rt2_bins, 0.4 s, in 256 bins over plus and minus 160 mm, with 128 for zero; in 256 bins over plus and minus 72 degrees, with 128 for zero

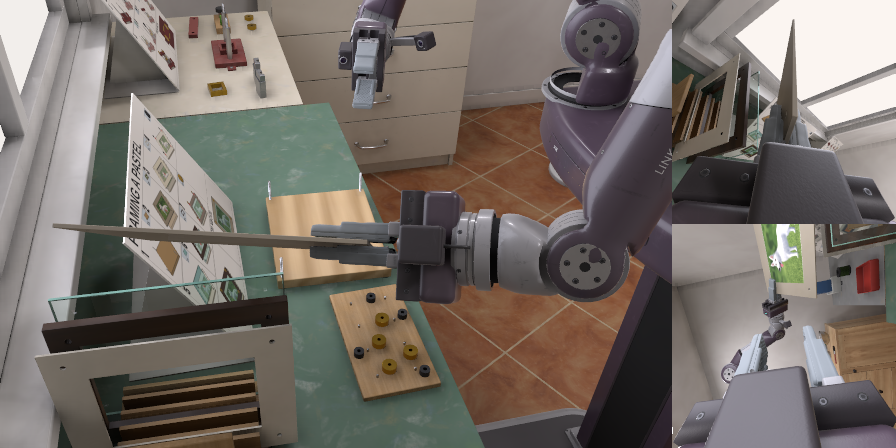R 426 -181 374, 33 95 0, 0 0 -100, 44. L 556 189 405, 86 -47 -18, -20 -64 74, 8. Base. Camera 651 644 792, -17 -77 -62, -98 21 1

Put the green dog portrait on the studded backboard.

0 128 128 128 128 128 128 136 109 94 118 106 138 113 255 128 128 128
